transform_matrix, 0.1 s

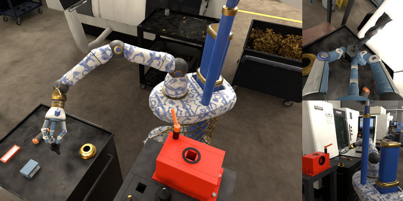R 757 164 982, 37 77 -52, 90 -43 0, 21, tips 0 -27 149, 9 12 148, -7 11 148. Camera 520 839 1824, -24 -65 -72, -94 34 0
matrix: 0.226 0.902 0.368 0.757 0.468 -0.432 0.771 0.164 0.854 -0.002 -0.520 0.982; gripper: 0.021; thumb: 0.000 -0.027 0.149; index: 0.009 0.012 0.148; middle: -0.007 0.011 0.148

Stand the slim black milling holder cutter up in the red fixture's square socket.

matrix: 0.238 0.899 0.368 0.758 0.440 -0.438 0.784 0.160 0.866 -0.025 -0.499 0.990; gripper: 0.006; thumb: 0.000 0.004 0.134; index: 0.001 -0.010 0.139; middle: -0.001 -0.008 0.140
